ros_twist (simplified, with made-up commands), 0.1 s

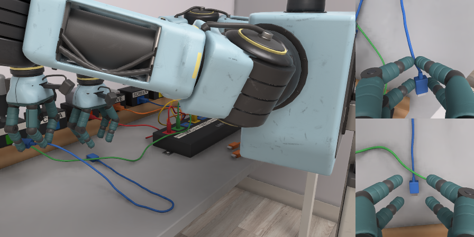R 485 71 68, 0 -1 -100, 26 96 -1, 31, tips 19 -24 131, 19 24 131, -19 24 131, -19 -24 131. L 504 217 111, 0 0 -100, -30 95 0, 0, tips 19 7 131, 19 -8 130, -19 -5 129, -19 25 134. Base. Camera -56 621 369, 47 -82 -32, -87 -50 0

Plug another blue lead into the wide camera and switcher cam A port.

right_twist: {linear: {x: 0.088, y: -0.031, z: -0.040}, angular: {x: 0.00, y: 0.00, z: 0.09}}
right_gripper: {position: 0.031}
right_thumb: {thumb_x: 0.000, thumb_y: 0.000, thumb_z: 0.000}
right_index: {index_x: 0.000, index_y: 0.000, index_z: 0.000}
right_middle: {middle_x: 0.000, middle_y: 0.000, middle_z: 0.000}
right_ring: {ring_x: 0.000, ring_y: 0.000, ring_z: 0.000}
left_twist: {linear: {x: 0.000, y: 0.000, z: 0.000}, angular: {x: 0.00, y: 0.00, z: 0.00}}
left_gripper: {position: 0.000}
left_thumb: {thumb_x: 0.000, thumb_y: 0.000, thumb_z: 0.000}
left_index: {index_x: 0.000, index_y: 0.000, index_z: 0.000}
left_middle: {middle_x: 0.000, middle_y: 0.000, middle_z: 0.000}
left_ring: {ring_x: 0.000, ring_y: 0.000, ring_z: 0.000}
cmd_vel: {linear: {x: 0.000, y: 0.000}, angular: {z: 0.00}}
